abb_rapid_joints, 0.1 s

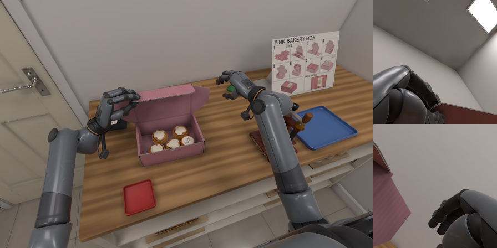R joints 2 20 12 117 47 -41 -21, 628 -326 1060, 69 19 -70, 67 19 72, 36, tips 17 20 123, 26 73 124, 6 73 124, -15 74 121. L joints 20 9 0 86 132 -61 -88, 594 9 1110, 30 -96 -2, -6 0 -100, 0, tips 18 -41 123, 24 -56 125, 6 -53 125, -13 -50 122. Torso joints 713. Base. Head -17 47. Camera 124 -23 1467, 65 -19 -73, -29 -96 0
T_ROB_R: MoveAbsJ [2.5,20.2,11.8,116.5,47.0,-41.4,-20.9], vmax, fine, tool0;
T_ROB_R: g_MoveTo 36.2;
T_ROB_R: Set_thumb [17.2,20.4,123.2];
T_ROB_R: Set_index [25.9,73.3,124.4];
T_ROB_R: Set_middle [5.6,73.0,124.3];
T_ROB_R: Set_ring [-15.0,73.5,121.3];
T_ROB_L: MoveAbsJ [19.9,8.6,0.3,86.1,132.2,-61.2,-87.5], vmax, fine, tool0;
T_ROB_L: g_MoveTo 0.0;
T_ROB_L: Set_thumb [17.9,-41.2,122.7];
T_ROB_L: Set_index [24.3,-55.6,124.6];
T_ROB_L: Set_middle [5.6,-52.7,125.4];
T_ROB_L: Set_ring [-12.8,-50.1,122.0];
Set_torso [712.9];
Set_base [0.0,0.0,0.0];
Set_head [-16.6,47.2];

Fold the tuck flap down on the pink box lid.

T_ROB_R: MoveAbsJ [2.7,20.3,11.7,116.2,47.0,-41.4,-21.0], vmax, fine, tool0;
T_ROB_R: g_MoveTo 36.1;
T_ROB_R: Set_thumb [17.3,20.3,123.2];
T_ROB_R: Set_index [25.5,72.7,124.6];
T_ROB_R: Set_middle [5.6,72.3,124.3];
T_ROB_R: Set_ring [-15.3,73.4,121.3];
T_ROB_L: MoveAbsJ [23.8,6.5,3.5,76.7,133.3,-72.2,-97.9], vmax, fine, tool0;
T_ROB_L: Set_thumb [18.4,-64.9,111.5];
T_ROB_L: Set_index [22.5,-35.9,115.5];
T_ROB_L: Set_middle [5.6,-39.5,118.9];
T_ROB_L: Set_ring [-12.7,-42.4,118.3];
Set_base [0.1,0.0,0.0];
Set_head [-16.5,47.2];
